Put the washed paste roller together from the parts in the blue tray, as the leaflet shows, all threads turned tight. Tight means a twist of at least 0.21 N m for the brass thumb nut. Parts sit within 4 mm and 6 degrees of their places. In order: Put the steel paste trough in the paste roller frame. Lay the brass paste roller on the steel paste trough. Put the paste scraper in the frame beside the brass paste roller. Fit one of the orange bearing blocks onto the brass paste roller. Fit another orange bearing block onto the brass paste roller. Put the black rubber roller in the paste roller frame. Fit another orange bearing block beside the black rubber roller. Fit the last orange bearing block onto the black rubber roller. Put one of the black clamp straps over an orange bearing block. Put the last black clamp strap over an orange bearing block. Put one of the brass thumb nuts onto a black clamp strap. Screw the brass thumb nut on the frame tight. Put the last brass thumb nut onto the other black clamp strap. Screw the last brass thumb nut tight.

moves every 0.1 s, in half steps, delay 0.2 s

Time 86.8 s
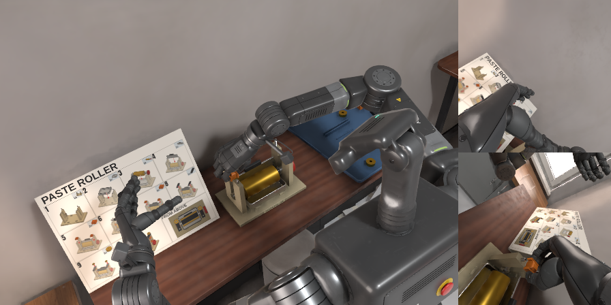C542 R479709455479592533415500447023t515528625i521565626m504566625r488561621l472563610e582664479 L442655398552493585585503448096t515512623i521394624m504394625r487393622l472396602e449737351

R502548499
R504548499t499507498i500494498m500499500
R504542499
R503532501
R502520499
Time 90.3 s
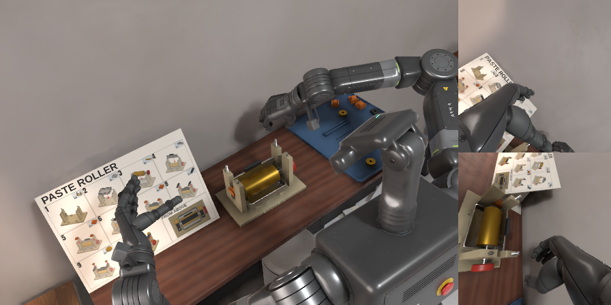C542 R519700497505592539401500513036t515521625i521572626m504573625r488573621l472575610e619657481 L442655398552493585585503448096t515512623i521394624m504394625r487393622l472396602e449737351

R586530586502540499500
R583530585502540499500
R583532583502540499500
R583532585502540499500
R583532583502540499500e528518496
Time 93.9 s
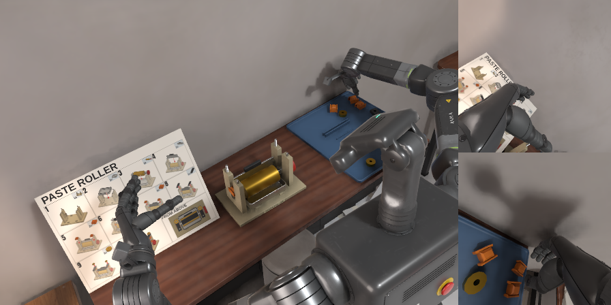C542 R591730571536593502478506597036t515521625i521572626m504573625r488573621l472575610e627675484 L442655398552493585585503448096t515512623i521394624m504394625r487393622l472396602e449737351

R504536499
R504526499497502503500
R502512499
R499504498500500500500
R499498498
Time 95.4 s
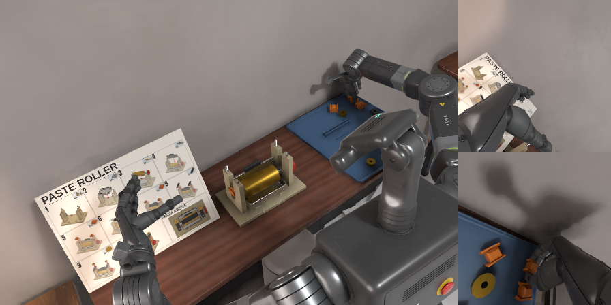C542 R591738570529595493480514597024t515527625i521565626m504566626r488561622l472564610e625679485 L442655398552493585585503448096t515512623i521394624m504394625r487393622l472396602e449737351

Ri500494499
hold
hold
R501486497
R498474494500498500500
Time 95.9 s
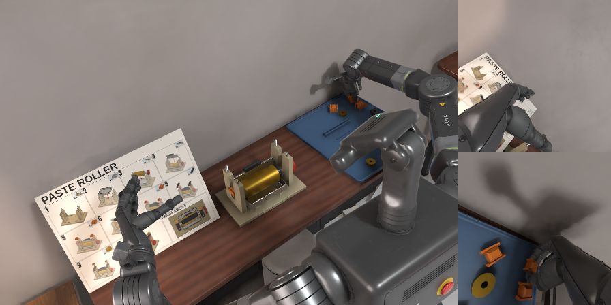C542 R591738570529595493480514597023t515528624i521565626m504566625r488560621l472562610e625679485 L442655398552493585585503448096t515512623i521394624m504394625r487393622l472396602e449737351

R484462478501488502500
R468458456501476502500
R455458439501466502500e545474484
R447456430501460504500e543474485
R444458426501460504500
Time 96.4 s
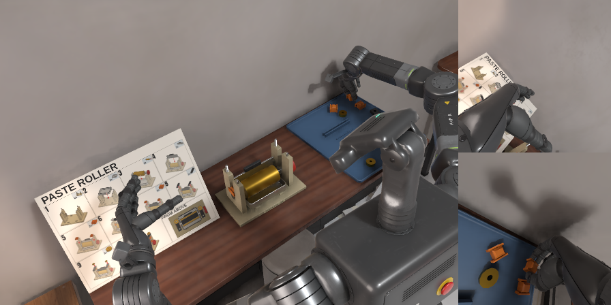C542 R587732565529596496470513594023t515528624i521565626m504566625r488560621l472562610e632675483 L442655398552493585585503448096t515512623i521394624m504394625r487393622l472396602e449737351

R444458426501460504500
R442460427501458504500
R442460427499458504500
R444460426499458504500
R446460426499460503500e513486493
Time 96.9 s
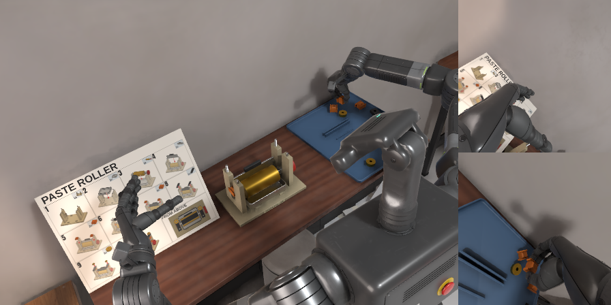C542 R573722548526596508439510579023t515528624i521565626m504566625r488560621l472562610e640672480 L442655398552493585585503448096t515512623i521394624m504394625r487393622l472396602e450737351

R444458426501458504500e506480492
R444458426501458504500
R444458426501458504500
R445458428499460504500
R446462430499460504500
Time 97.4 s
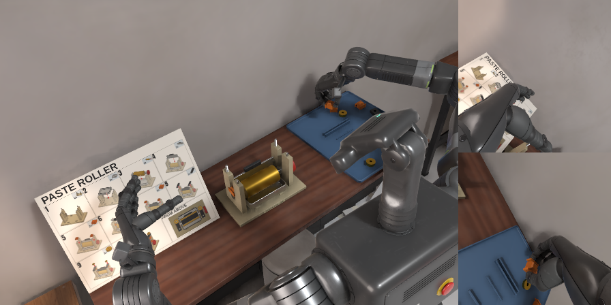C542 R559713531520597517416508553023t515528624i521565626m504566625r488560621l472562610e642669478 L442655398552493585585503448096t515512623i521394624m504394625r487393622l472396602e449737351

R445462428501458504500
R445464428501458504500
R447466428501460504500e480488505
R447470428499460503500e479486505
R445474428501458504500e475488507
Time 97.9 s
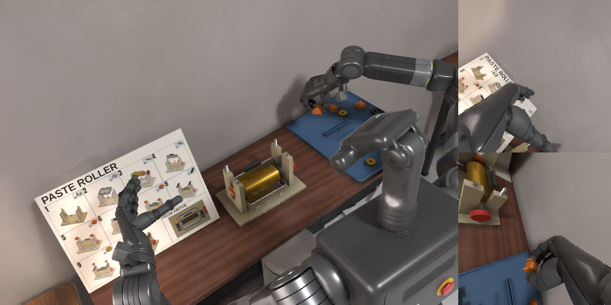C542 R547705516511597523403505525023t515528624i521565626m504566625r488560621l472562610e639667479 L442655398552493585585503448096t515512623i521394624m504394625r487393622l472396602e449737351

R446480430501458504500e469492509
R445486428501458504500e469494509
R447488430501460504500
R447490430501460504500
R447496430499458504500
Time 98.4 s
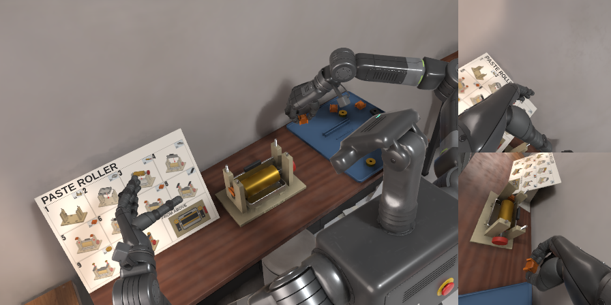C542 R532699497499597526401502487023t515528624i521565626m504566625r488560621l472562610e631664481 L442655398552493585585503448096t515512623i521394624m504394625r487393622l472396602e449737351

R446500432499460504500
R450508437501462504500
R459518444501468502500
R474528463501478502500e475512507
R490528482e492506503
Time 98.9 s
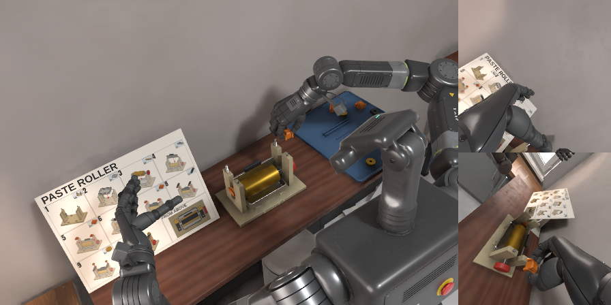C542 R518700481488596525410500456023t515528624i521565626m504566625r488560621l472562610e620666484 L442655398552493585585503448096t515512623i521394624m504394625r487393622l472396602e449737351

R501518496e498504501
hold
hold
hold
Rt500507499m500497499
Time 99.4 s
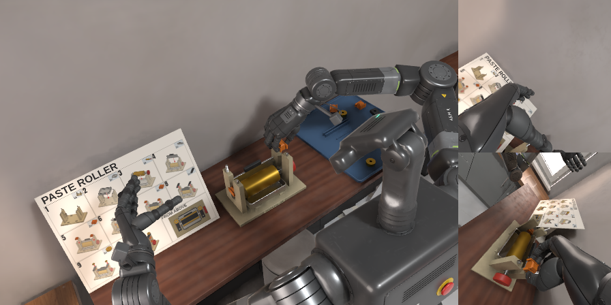C542 R516704477486596524413500450023t515528624i521565626m504566625r488560621l472562610e619667484 L442655398552493585585503448096t515512623i521394624m504394625r487393622l472396602e449737351

hold
R504498501
hold
R504498501
hold
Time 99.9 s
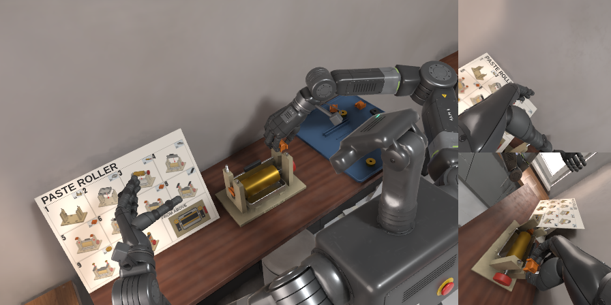C542 R516705478486596524413500450023t515527625i521565626m504566625r488560621l472562610e619667484 L442655398552493585585503448096t515512623i521394624m504394625r487393622l472396602e450737351

hold
R502498499501500497500
R502500499502502495500
R499504498504504492500
R499512498504504492500
R501522497
R504532499
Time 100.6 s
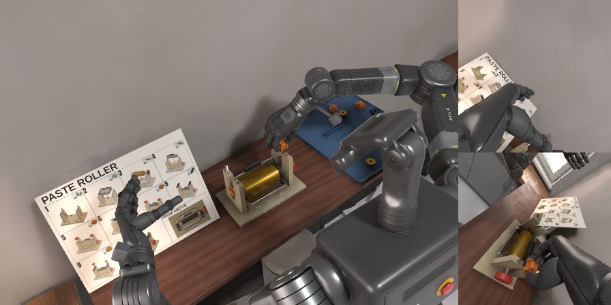C542 R516705478490596525413504452023t515527625i521565626m504566625r488560621l472562610e617666484 L442655398552493585585503448096t515512623i521394624m504394625r487393622l472396602e450737351

R504542499
R504548499
R502550499
R503546501e503518503
R503534501e501510502
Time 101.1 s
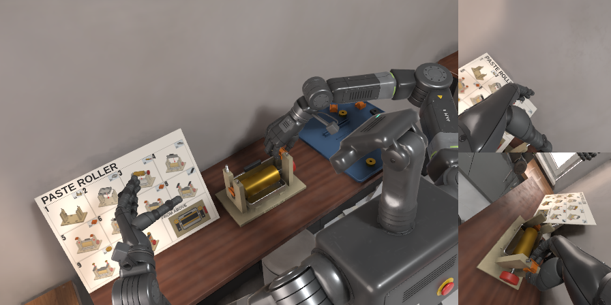C542 R516715477491596526412505452023t515527625i521565626m504566625r488560622l472562610e617671485 L442655398552493585585503448096t515512623i521394624m504394625r487393622l472396602e450737351

R504520499
R504510499
hold
hold
hold
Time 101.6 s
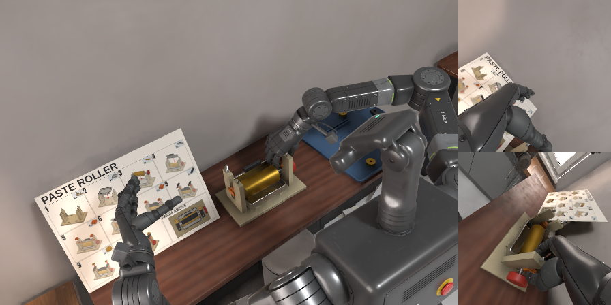C542 R516721477491596526412505452023t515527625i521564626m504566625r488561622l472562610e617673486 L442655398552493585585503448096t515512623i521394624m504394625r487393622l472396602e449737351

Rt501506499i499496499m500498499
Rt500502500i500499500m500499500
Rt500499500i500501500m500501500r500501500l500501500
Rt500499500i500501500m500502500r500502500l500502500
Rt500498500i500502500m500502500r500502500l500503500
Rt500498500i500503500m500503500r500503500l500503500
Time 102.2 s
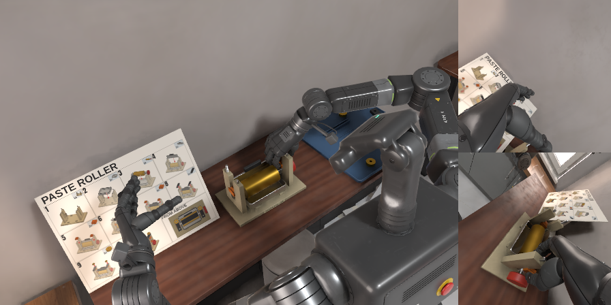C542 R516722477491596526412505452025t515526625i521566626m504567625r488561622l473562610e617673486 L442655398552493585585503448096t515512623i521394624m504394625r487393622l472396602e449737351

Rt500497500i500503500r500503500l500503500
Rt500499500i500503500m500501500r500507500l500507500
Ri500501500
hold
R502496499
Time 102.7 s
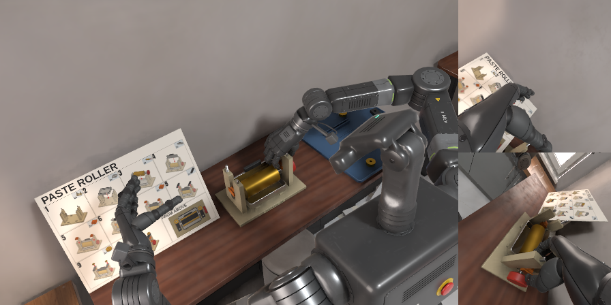C542 R516722478491596526412505452031t514523625i521569626m504570625r488566622l473568610e617673486 L442655398552493585585503448096t515512623i521394624m504394625r487393622l472396602e449737351

R502484499
R502468499
R502440499
R504418501
R507402502500502500500e501456491
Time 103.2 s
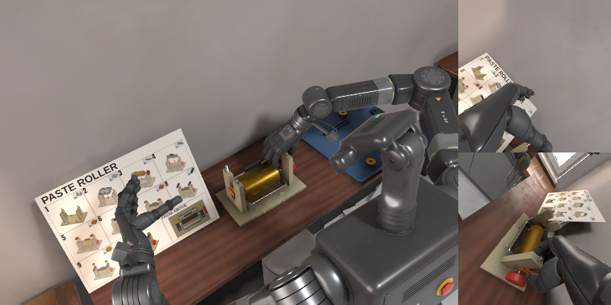C542 R516718478491596526412505452031t514524625i521569626m504570625r488570622l473572610e617671485 L442655398552493585585503448096t515512623i521394624m504394625r487393622l472396602e449737351

R514402504498508501500i500501500m500501500r500501500l500501500e509456488
R536430511497520503500t501495500i500506500m500506500r500506500l500506500e538468487
R559468522494532506500e565488485
R574504529492540507500
R576522528492542507500
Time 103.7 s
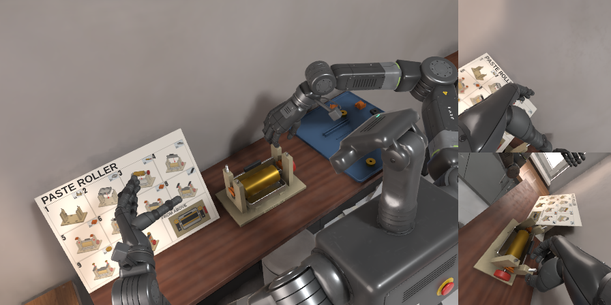C542 R520699479492596525409503459037t515521625i521573626m504573625r488574622l473575610e623663483 L442655398552493585585503448096t515512623i521394624m504394625r487393622l472396602e449737351

R576532528494542506500
R573534527494542506500
R571534528492542507500
R573534527492544507500
R574534529491542505500
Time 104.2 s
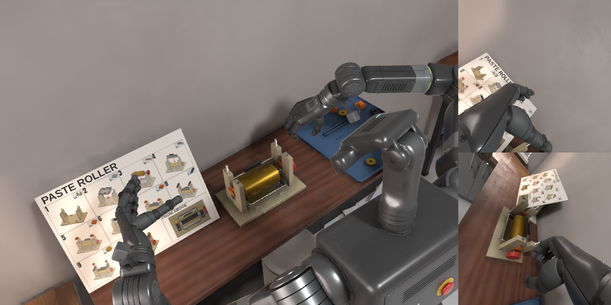C542 R537704486494597522400496493042t515519625i521575626m504575625r488576622l473578610e643668478 L442655398552493585585503448096t515512623i521394624m504394625r487393622l472396602e449737351

R574532529493542505500e570520463
R574532529494542506500
R573532527494542506500
R573534527492542507500
R574534529491542505500
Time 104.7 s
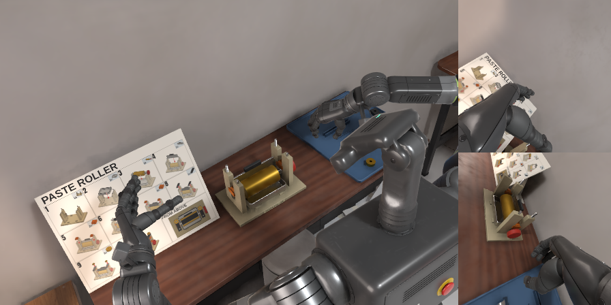C542 R553712492496598518404491525042t515519625i521575626m504575625r488576622l473578610e656673471 L442655398552493585585503448096t515512623i521394624m504394625r487393622l472396602e449737351

R574534529493542505500
R571534528493542505500
R571534528494542506500
R571534528492542507500
R569530527494538506500
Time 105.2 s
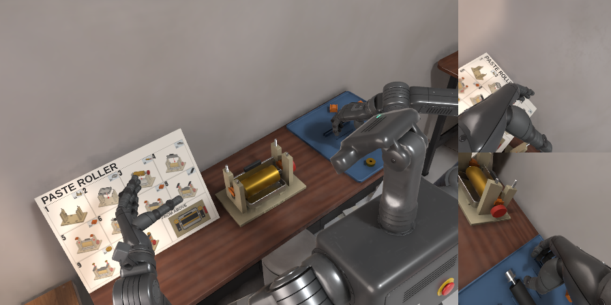C542 R571720499496599513419489558042t515519625i521575626m504575625r488576622l473578610e669681461 L442655398552493585585503448096t515512623i521394624m504394625r487393622l472396602e449737351

R562528525493536505500
R547520519497528503500
R530514513496518501500
R513506506498508501500
hold
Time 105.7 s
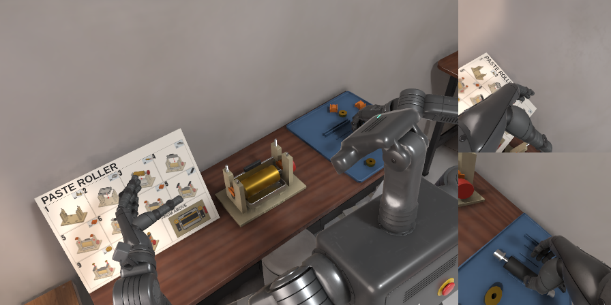C542 R587728505494599509442489581042t515519625i521575626m504575625r488576622l473578610e677685451 L443655398552493585585503448096t515512623i521394624m504394625r487393622l472396602e449737351

R500498500
hold
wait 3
R496500499
hold
hold
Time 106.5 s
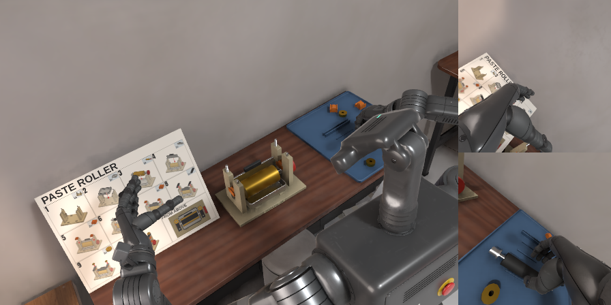C542 R588729506494599508444490582042t515519625i521575626m504575625r488576622l473578610e677685451 L442655398552493585585503448096t515512623i521394624m504394625r487393622l472396602e449737351

hold
R498510501
R496524501502500499500
R496540501
R498548501
R501542502
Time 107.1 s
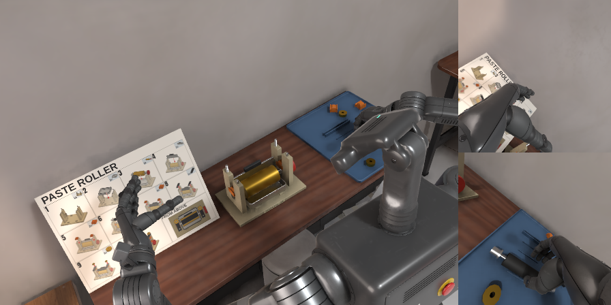C542 R587732506494599509444490582042t515519625i521575626m504575625r488576622l473578610e676685452 L442655398552493585585503448096t515512623i521394624m504394625r487393622l472396602e449737351

R501530502
R500514500
hold
hold
Rt500506500i500495500m500497500r500497500l500499500
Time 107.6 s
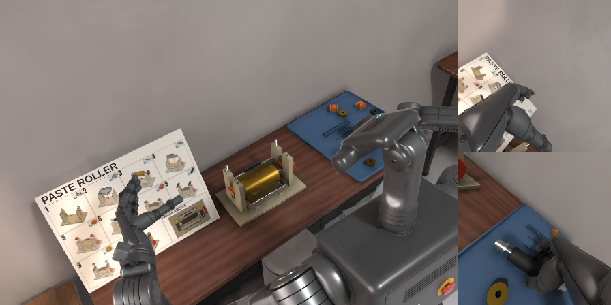C542 R587739506494599509444489582041t515519625i521575626m504575625r488576622l473578610e676686452 L442655398552493585585503448096t515512623i521394624m504394625r487393622l472396602e449737351

Rt500508500i500493500m500495500r500495500l500497500
Rt500508499i500493499m500495500r500495500
Rt500502499i500492499m500495500r500495500l500497500
Ri500496500m500495500r500495500l500497500
Ri500499500m500495500r500495500l500497500
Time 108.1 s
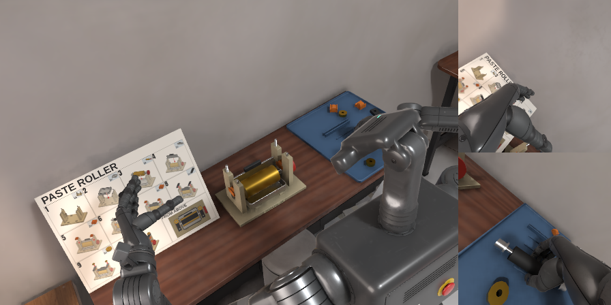C542 R587739506494599509444490582030t515523625i521568625m504570625r488570622l473575610e676686452 L443655398552493585585503448096t515512623i521394624m504394625r487393622l472396602e449737351

Rt500501500i500501500m500495500r500495500l500497500
Rt500502500i500497500m500499500r500493500l500495500
Rt500508499i500494499m500499499r500499499l500491500
Rt501514497i500492498m500498499r500497499
Rt501517496i499492498m500497499
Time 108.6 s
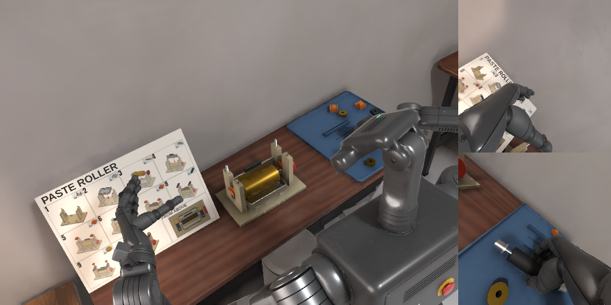C542 R587739506494599509444489582029t515522625i521565626m504566626r488565622l473567610e676686452 L442655398552493585585503448096t515512623i521394624m504394625r487393622l472396602e449737351

Ri499493498r500498499
Rt501516496i499491498m500496499l500498500
hold
Rl500498499
hold
R500492500
R500482500
R496466499
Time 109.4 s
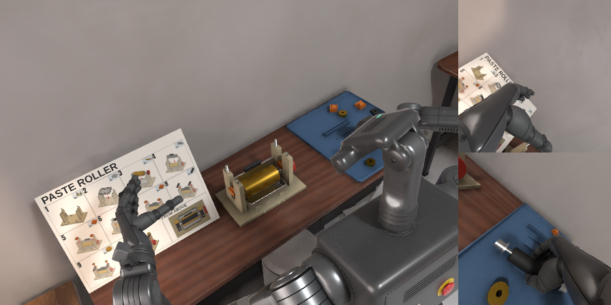C542 R587740506494599509444489582026t515524624i521565626m504565625r487566621l473562609e676686452 L442655398552493585585503448096t515512623i521394624m504394625r487393622l472396602e449737351

R490450495501500502500
R472436487503500503500
R447430476508500504500
R425428467510500505500e462478549
R412428461511502507500e451468560
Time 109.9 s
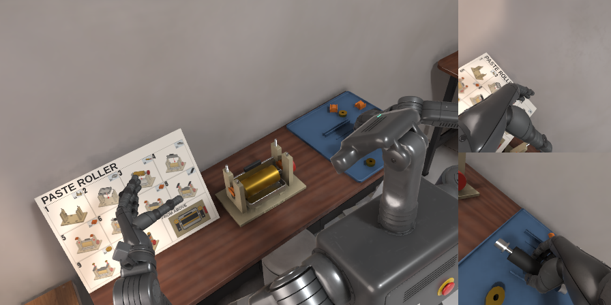C542 R584730505493599510444488582026t515524624i521565626m504565625r487565621l473561609e675684454 L443655398552493585585503448096t515512623i521394624m504394625r487393622l472396602e449737351

R411428459511502507500e442462563
R413430459511502507500e432458565
R414430460511502507500e426454560
R411432459511502507500e413444559
R409438458513500506500
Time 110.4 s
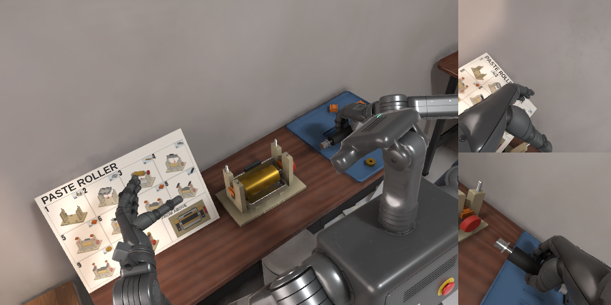C542 R563713496488597519446477581026t515524624i521565626m504565625r487565621l473561609e660675468 L442655398552493585585503448096t515512623i521394624m504394625r487393622l472396602e450737351

R406444457513500506500t499515496i500491497r500499500
R402452456513500508500
R399460453513502508500e371450537
R399470453513502508500e368456528
R398478451513502508500e361458515
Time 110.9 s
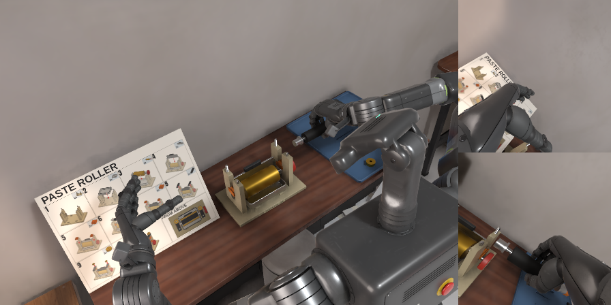C542 R540700486482594529449466579026t515524624i521564626m504565625r487566622l473561609e633663480 L442655398552493585585503448096t515512623i521394624m504394625r487393622l472396602e449737351

R395486450514502510500e359472510
R395494450514502510500e357478498
R396500452513502508500e360488488
R398502451513502508500e365492478
R411514457512500509500e385502475
